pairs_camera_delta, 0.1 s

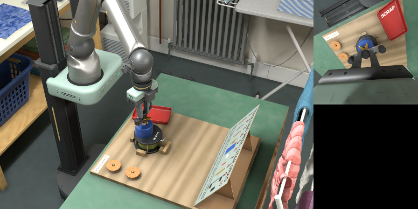R -49 28 1528, 0 76 65, 66 -49 56, 24. Camera 1190, -1 -76 -65

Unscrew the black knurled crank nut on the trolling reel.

position x=+1 y=+0 z=+0 rotation rx=-0.1 ry=-20.4 rz=-18.1 grip=-24
